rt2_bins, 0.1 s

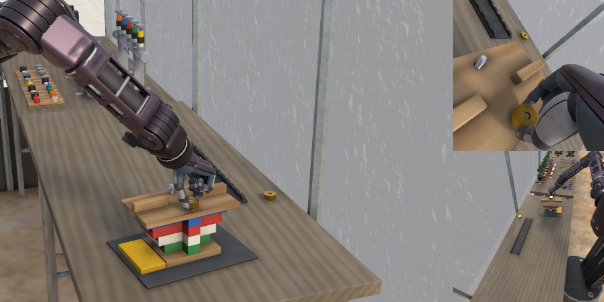R 308 -508 127, 0 1 -100, 98 20 0, 10, tips 6 24 103, 14 57 105, 5 36 57, -8 34 51, -18 34 46. Base. Camera -357 -1494 676, 57 75 -35, 80 -60 2

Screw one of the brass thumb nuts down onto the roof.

0 129 128 128 128 128 87 255 128 124 131 127 132 131 128 128 128 128 128 127 128 128 127 128 128 128
